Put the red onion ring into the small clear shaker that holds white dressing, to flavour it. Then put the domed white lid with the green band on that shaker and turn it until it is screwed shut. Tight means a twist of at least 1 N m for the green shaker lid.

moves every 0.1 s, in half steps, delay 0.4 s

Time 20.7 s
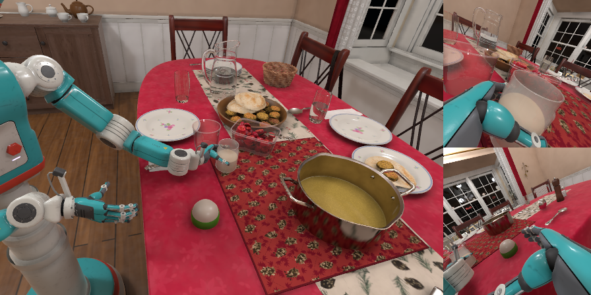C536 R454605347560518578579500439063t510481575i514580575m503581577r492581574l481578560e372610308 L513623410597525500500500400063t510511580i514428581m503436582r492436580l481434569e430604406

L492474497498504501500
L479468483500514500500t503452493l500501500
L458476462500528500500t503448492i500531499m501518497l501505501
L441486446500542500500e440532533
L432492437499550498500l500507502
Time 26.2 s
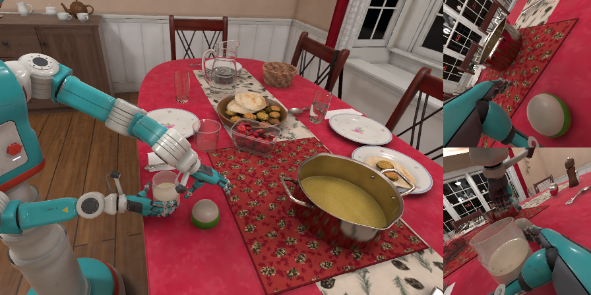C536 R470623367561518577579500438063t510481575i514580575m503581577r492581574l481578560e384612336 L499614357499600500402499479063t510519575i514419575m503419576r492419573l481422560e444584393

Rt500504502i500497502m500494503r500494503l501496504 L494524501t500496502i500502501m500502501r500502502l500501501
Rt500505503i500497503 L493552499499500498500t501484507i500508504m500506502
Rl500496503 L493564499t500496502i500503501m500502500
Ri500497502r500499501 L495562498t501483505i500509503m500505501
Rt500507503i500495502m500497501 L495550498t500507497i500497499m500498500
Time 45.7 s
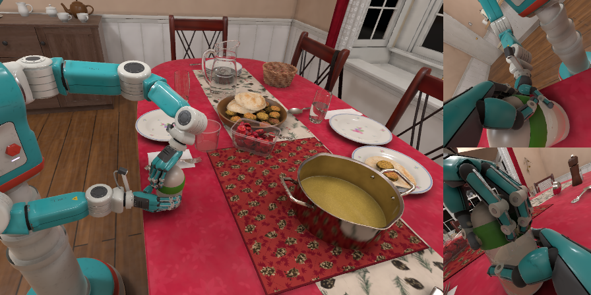C536 R474623370561518577579500438059t520502582i512572579m502570582r491569580l481567569e392607332 L471612370498600501571501570022t531478577i513448583m501443584r492440581l480444572e447567412

Rt491485497i502503500m501505498r500506497l500506496 Lt480539499i500474493m501481495r500482494l501484492
Rt490482494m501505498r500505497l500505496 Lt475540494i500475491m501481494l502490494
Rt494487495i501498501r500502499 Lt478528487i500489495r500493497l501493494
Rt498496497i501495502m500500499l500502499 Lt485514489
Rt500501500i501493503m500499500 Lt488506493r500499499
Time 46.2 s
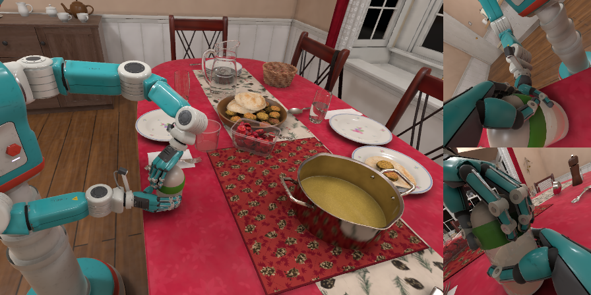C536 R473623371561518577579500438062t519501582i513574579m502572581r492571579l482569568e392607332 L471612370498600501571500571032t531482579i514442583m502438582r492433579l480435569e447567413

Ri501492504 L495494498t490503495
Ri501492504l499501499 L495480498t495502497
Ri501491505m500498501 L495468498t498501497
Ri502492504 L496464500t499500498
L494472501t497500497
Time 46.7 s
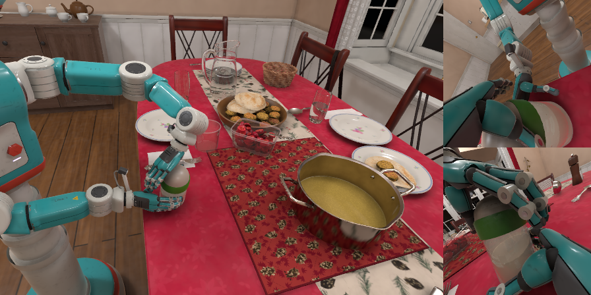C536 R473623371561517577579500438063t510487578i513580576m503577579r492576577l482573565e391608332 L472613370498600502570500571063t512525571i514419575m503419576r491419574l481422560e447567413

Ri501499500 Lt499500500
Ri499503498 Lt501498503
Ri499504498 Lt503496505
Ri499504498 Lt503496505
hold
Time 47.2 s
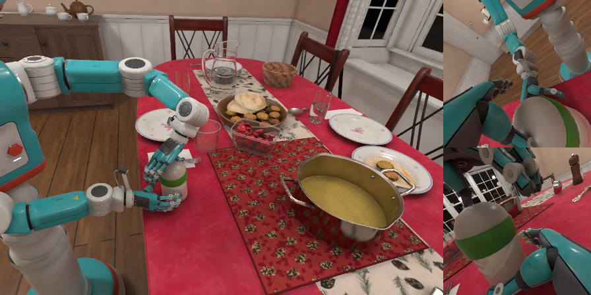C536 R473623372561517578579500438063t510487578i515571581m503576580r492576577l481574564e391608332 L472606370498600501571500571063t507524569i514419575m503419576r491419574l481422560e447564414

Ri500501500 Lt502496503
R495496498 Lt502496502
Lt502496502
R495496498 Lt502495502
hold
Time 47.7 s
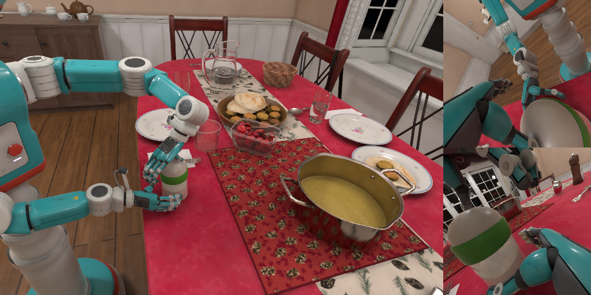C536 R473623372561517578579500438063t510487578i514575579m503576580r492576577l481574564e391608332 L472606370498600501571500571063t509521574i514419575m503419576r491419574l481422560e447564414

hold
Lt502498501
Lt502499501
hold
Lt501499501
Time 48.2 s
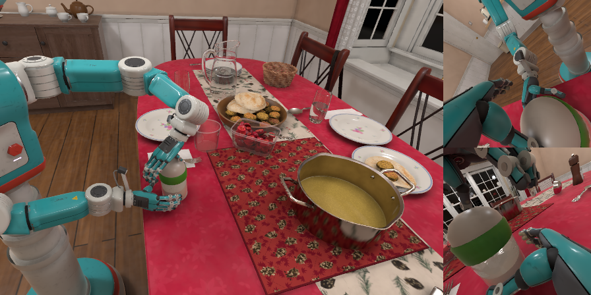C536 R473623371561517578579500438063t510487578i514575579m503576580r492576577l481574564e391608332 L472605370499600502571500571063t510518575i514419575m503419576r491419574l481422560e447564414

hold
hold
hold
hold
Lt501497502
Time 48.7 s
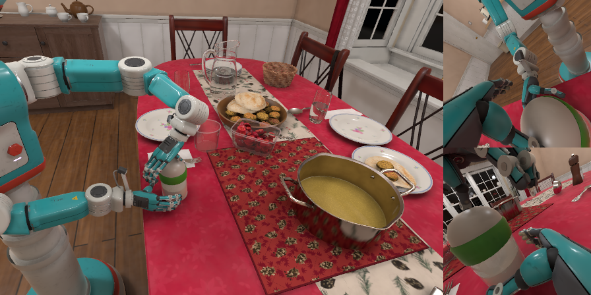C536 R473623371561517578579500438063t510487578i514575579m503576580r492576577l481574564e391608332 L472606370499600502571499571063t510519575i514419575m503419576r491419574l481422560e447564413

Lt501496502
hold
hold
hold
hold
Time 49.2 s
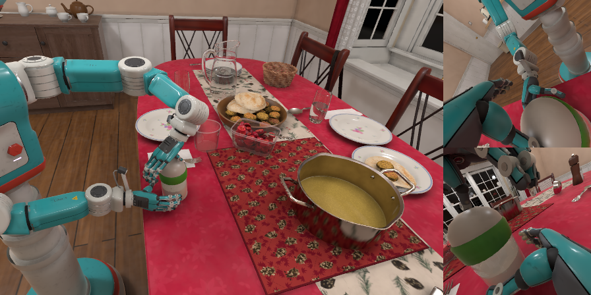C536 R473623371561517578579500438063t510487578i514575579m503576580r492576577l481574564e391608332 L472606370499600502571500571063t510520575i514419575m503419576r491419574l481422560e447564413

Lt502496503
hold
hold
hold
hold
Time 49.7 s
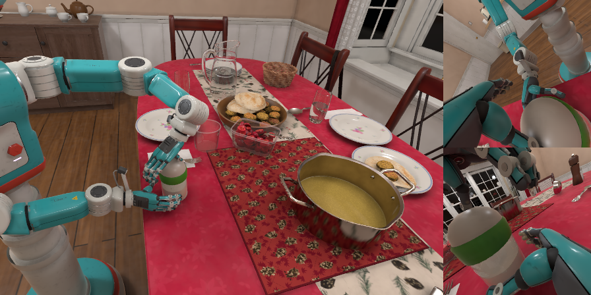C536 R473623371561517578579500438063t510487578i514575579m503576580r492576577l481574564e391608332 L472606370499600502571500571063t510520574i514419575m503419576r491419574l481422560e447564413

hold
hold
hold
Lt501495502
hold
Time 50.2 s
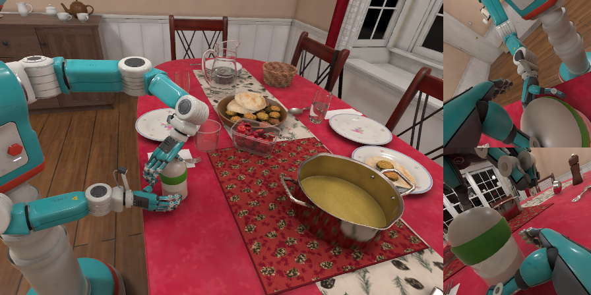C536 R473623371561517578579500438063t510487578i514575579m503576580r492576577l481574564e391608332 L472606370499600502571500571063t510520575i514419575m503419576r491419574l481422560e447564413

hold
hold
hold
hold
hold
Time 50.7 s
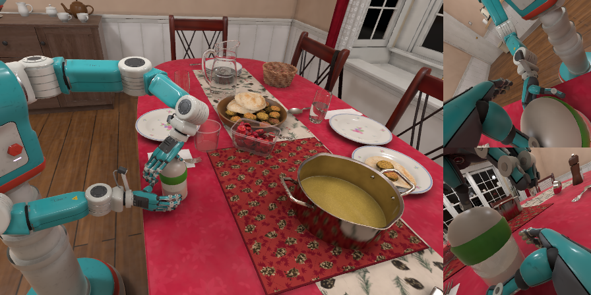C536 R473623371561517578579500438063t510487578i514575579m503576580r492576577l481574564e391608332 L472606370499600502571500571063t510520574i514419575m503419576r491419574l481422560e447564413

Lt502495503
hold
hold
L496484500
L496470502500492500500
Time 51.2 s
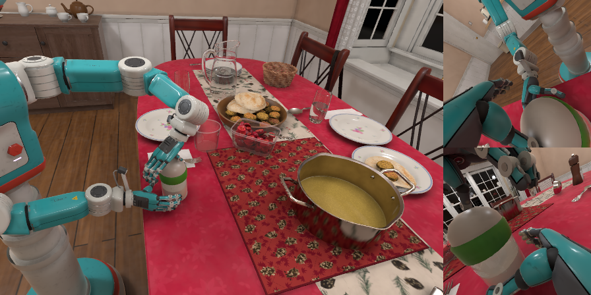C536 R473623371561517578579500438063t510487578i514575579m503576580r492576577l481574564e391608332 L472606370499600502571500571063t510520574i514419575m503419576r491419574l481422560e447564413

L502474508499456498500t501497502e492484530
R496496500 L506488517496418497500t499501499e479488563
L508496523496398497500t499503498e471492574
L508498523500394500500
L509498520500394500500
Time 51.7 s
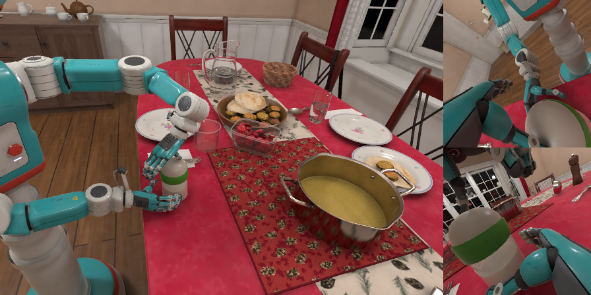C536 R473623371561517578579500438063t510487578i514575579m503576580r492576577l481574564e391608332 L472603370499600502569500572063t511516577i514419575m503419576r491419574l481422560e447563414

L509498518500394500500
L503498512500396500500
L500498504501396502500
L497498499500396500500
L497498499500394500500
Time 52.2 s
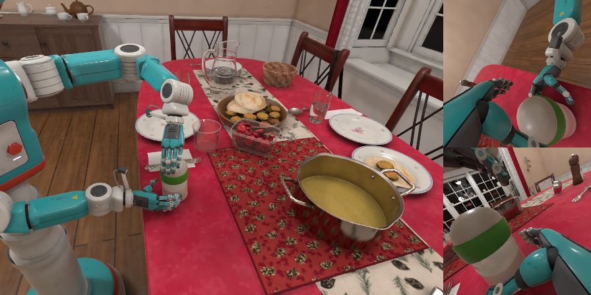C536 R473623372561517578579500438063t510487578i514575579m503576580r492576577l481574564e391607332 L475602376500600501492499600063t510518575i514419575m503419576r491419574l481422560e439560431

L497498499499392498500e521486470
L497498499499396498500
L497496499499430498500
L497498499500470500500
hold
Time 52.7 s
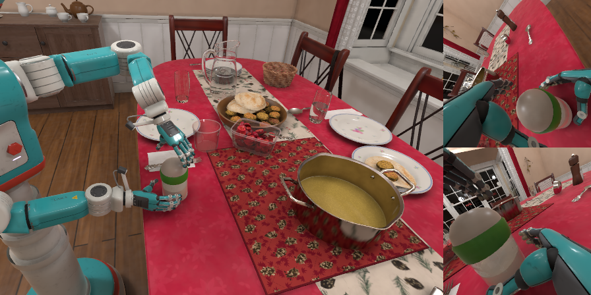C536 R473623371561517578579500438063t510487578i514575579m503576580r492576577l481574564e391607332 L476602377499600501415499553063t510518575i514419575m503419576r491419574l481422560e437560435

hold
hold
hold
hold
hold
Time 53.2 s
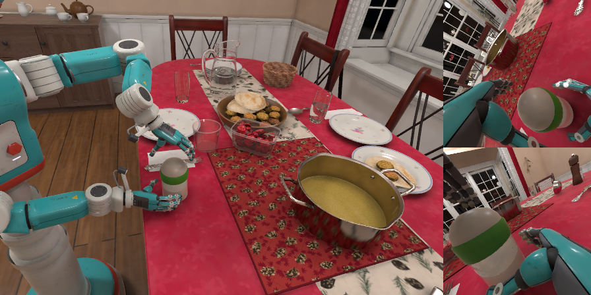C536 R473623371561517578579500438063t510487578i514575579m503576580r492576577l481574564e391607332 L476601377499600500400499505063t510518575i514419575m503419576r491419574l481422560e440557429

hold
hold
hold
hold
hold
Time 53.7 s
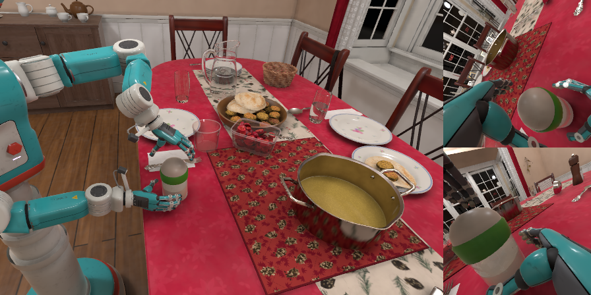C536 R473623371561517578579500438063t510487578i514575579m503576580r492576577l481574564e391607332 L476601377499600500400499505063t510518575i514419575m503419576r491419574l481422560e440557429

hold
hold
hold
hold
hold
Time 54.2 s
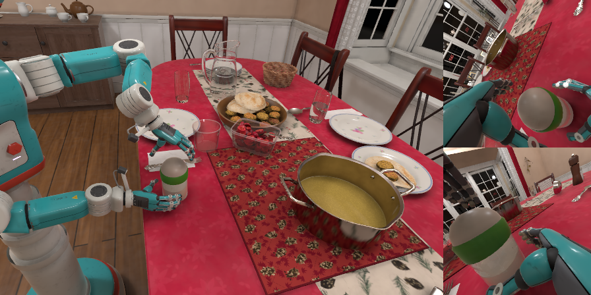C536 R473623371561517578579500438063t510487578i514575579m503576580r492576577l481574564e391607332 L476601377499600500400499505063t510518575i514419575m503419576r491419574l481422560e440557429

hold
hold
hold
hold
hold
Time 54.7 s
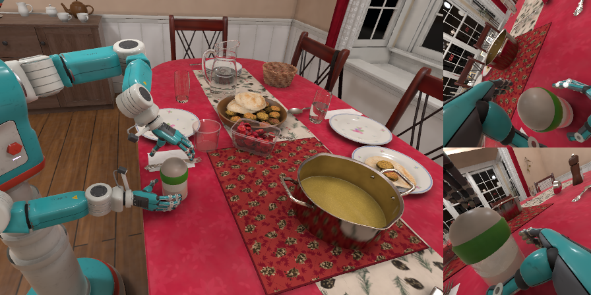C536 R473623371561517578579500438063t510487578i514575579m503576580r492576577l481574564e391607332 L476601377499600500400499505063t510518575i514419575m503419576r491419574l481422560e440557429

hold
hold
hold
hold
hold
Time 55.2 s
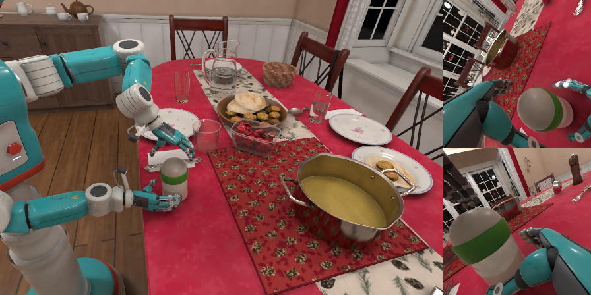C536 R473623371561517578579500438063t510487578i514575579m503576580r492576577l481574564e391607332 L476601377499600500400499505063t510518575i514419575m503419576r491419574l481422560e440557429

hold
hold
hold
hold
hold
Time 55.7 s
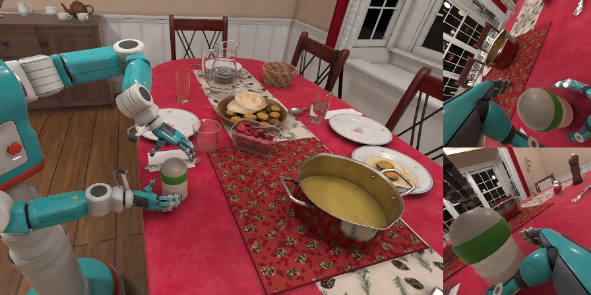C536 R473623371561517578579500438063t510487578i514575579m503576580r492576577l481574564e391607332 L476601377499600500400499505063t510518575i514419575m503419576r491419574l481422560e440557429

hold
hold
hold
hold
L503520501499500498500t500499502i500501501m500501501r500502502l501502502
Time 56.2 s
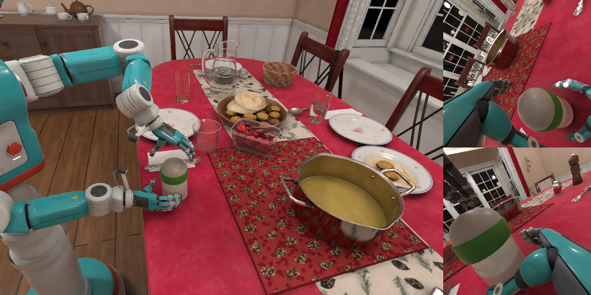C536 R473623371561517578579500438063t510487578i514575579m503576580r492576577l481574564e391607332 L476601377499600500400499505063t510518575i514419575m503419576r491419574l481422560e440557429

L507540501t500490505i500506503m500503501
L504544500t500498501i500502501m500502501
L499538498t500489504i500507503m500504501
L497530499t500504498i500499500m500500501
L497520499t500493502i500505502m500502501
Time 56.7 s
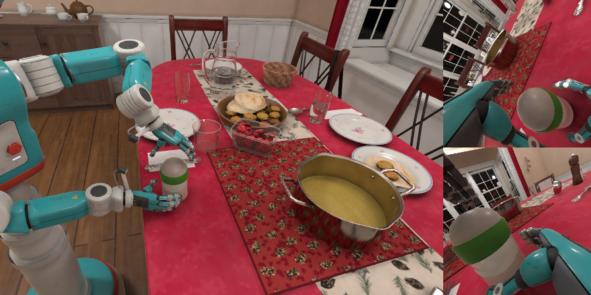C536 R473623371561517578579500438063t510487578i514575579m503576580r492576577l481574564e391607332 L476603377500600500400500505063t510518576i514419576m503419576r492420574l481422560e441558429

L497510499t500506497i500497499m500499500
Lt500506497
Lt500507497
hold
Lt499500500
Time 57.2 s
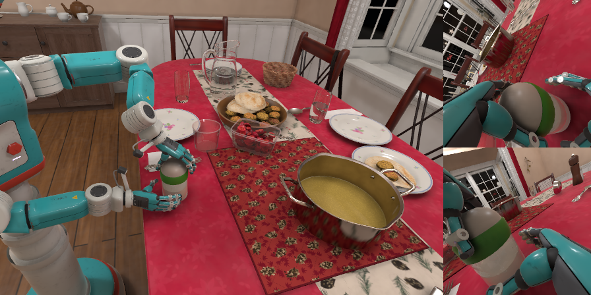C536 R473623371561517578579500438063t510487578i514575579m503576580r492576577l481574564e391607332 L477612377500600500400500505063t510512579i514425578m503422578r492421576l482424562e442561427

Lt500499501
Lt500496502i500506504m500505503r500506503l500505504
Lt500495503
Lt500495502i500508504m500505503r500506503l500505504
Lt500499501i500504502m500505503r500505502l500504503
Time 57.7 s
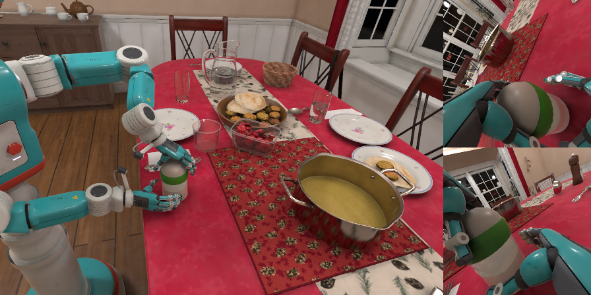C536 R473623371561517578579500438063t510487578i514575579m503576580r492576577l481574564e391607332 L477613377500600500400500505063t510518576i514422577m503422578r492421576l482424562e442562427

Lt500502499m500505502r500504502l500504503
Lm500505501r500504501l500504502
Lm500505500r500506500l500503502
Lm500506500r500505500
Lm500506500r500505500
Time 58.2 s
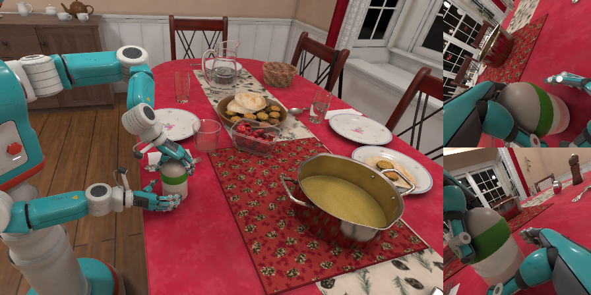C536 R473623371561517578579500438063t510487578i514575579m503576580r492576577l481574564e391607332 L477613377500600500400500505063t510514578i514427581m503427581r492428579l482430566e442562427

Lt500492503i500504502m500501501l500503502
L495498498t500486504i500507502m500502500
L493494494t500487504i500507502m500503500
L490492489i500507502m500506500r500504500
L486492480t499491502i499508502
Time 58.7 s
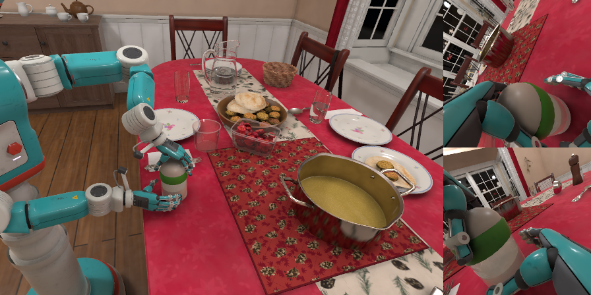C536 R473623371561517578579500438063t510487578i514575579m503576580r492576577l481574564e391607332 L477613377500600500400500505063t510517577i514428581m503434582r492436580l482434569e442562427

L482496471t498490502i499509502m500508500r501505501
L481498469t497489502i499510503r501505501e515494471
L483500473t497488502m501509501
L489504485t496486502i499512503
L496504495
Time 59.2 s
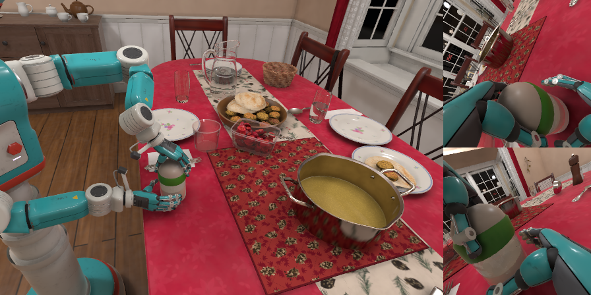C536 R473623371561517578579500438063t510487578i514575579m503576580r492576577l481574564e391607332 L476612375500600500400500505063t511510580i514430582m502433582r491437580l481437570e443561426

L497506499t498484502i499515503m501510500
Lt499483502i499515503m501511500r502506500
Ri500499500 Lt500481502i499515503m501512500
Lt500480502i499516503m501513500r502507501
hold
